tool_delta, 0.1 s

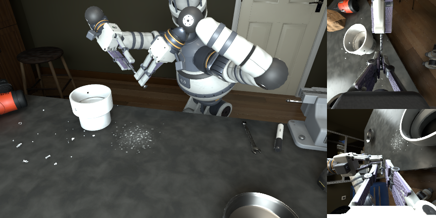R -121 287 737, 56 50 -66, -53 83 18, 20. L -67 320 682, -61 79 8, 56 36 74, 5. Camera 460, 0 54 84, 100 0 0

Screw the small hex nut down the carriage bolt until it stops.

R500500500500500486480 L500500500500500500495
